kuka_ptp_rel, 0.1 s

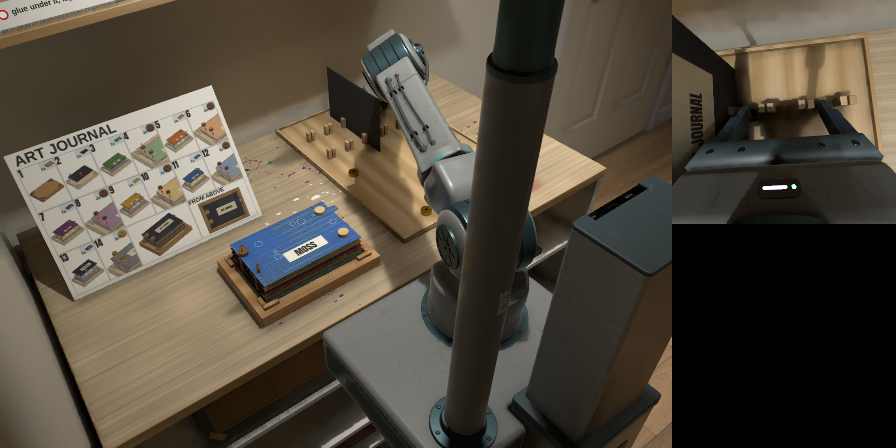R joints 15 73 -32 55 72 42 113, 778 -324 32, 54 1 -84, -1 -100 -1, 97. Torso joints 555. Base. Camera -355 493 863, 64 -39 -66, -56 -83 -5

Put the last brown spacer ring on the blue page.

PTP_REL {A1 0.53, A2 -0.66, A3 0.46, A4 1.32, A5 0.38, A6 -0.16, A7 -1.56}
